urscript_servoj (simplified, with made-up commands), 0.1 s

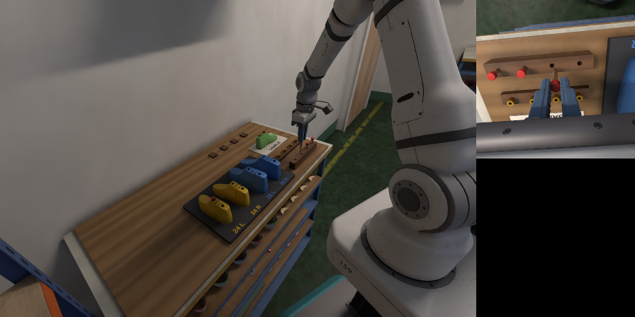R joints 107 32 110 0 37 -38, -90 -480 130, 0 -1 -100, 94 35 0, 12. Torso joints 574. Base. Camera 462 78 589, -34 -74 -58, -88 47 -8
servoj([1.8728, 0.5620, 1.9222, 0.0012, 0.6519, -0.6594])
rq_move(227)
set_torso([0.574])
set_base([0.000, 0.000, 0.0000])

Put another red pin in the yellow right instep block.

servoj([1.8025, 0.4855, 1.9572, 0.0004, 0.6958, -0.5888])
rq_move(254)
set_base([0.000, 0.000, 0.0004])
